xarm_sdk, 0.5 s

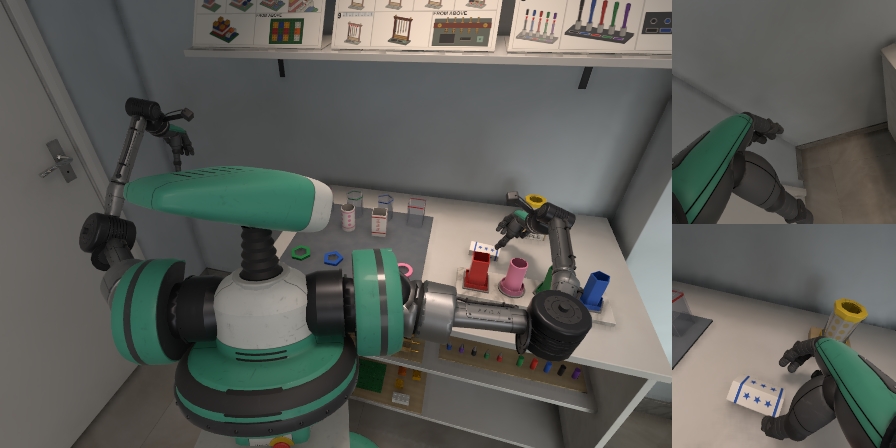R 475 -607 82, 20 40 -89, 90 -45 0, 66, tips 15 6 124, 24 87 126, 7 87 125, -10 40 66, -21 39 60. L 669 327 287, 0 0 -100, -100 0 0, 96, tips 15 12 123, 21 -106 124, 4 -106 125, -13 -107 122, -28 -104 102. Base. Camera -380 -150 784, 81 2 -59, -1 -100 -5
right.set_servo_cartesian([475.3, -607.4, 82.2, -179.9, -26.7, 63.5])
right.set_gripper_position(587)
right.move_thumb(15.1, 6.1, 124.3)
right.move_index(23.5, 87.5, 125.7)
right.move_middle(6.6, 87.4, 125.2)
right.move_ring(-9.9, 40.3, 66.0)
right.move_little(-21.3, 39.2, 59.7)
left.set_servo_cartesian([669.2, 327.4, 286.5, 179.8, 0.0, -90.1])
left.set_gripper_position(850)
left.move_thumb(15.1, 12.0, 123.1)
left.move_index(21.1, -105.7, 124.2)
left.move_middle(4.0, -106.2, 125.3)
left.move_ring(-12.5, -106.9, 121.6)
left.move_little(-28.1, -104.4, 102.2)
base.move(0.0, 0.0, 0.0)

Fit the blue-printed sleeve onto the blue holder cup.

right.set_servo_cartesian([477.7, -603.3, 60.8, -180.0, -26.6, 63.5])
right.set_gripper_position(588)
right.move_thumb(15.3, 5.9, 124.2)
right.move_index(23.5, 87.7, 125.7)
right.move_middle(6.6, 87.6, 125.2)
right.move_ring(-10.3, 40.0, 66.1)
right.move_little(-20.8, 39.4, 60.0)
left.set_servo_cartesian([669.0, 327.6, 286.5, 179.8, 0.0, -90.1])
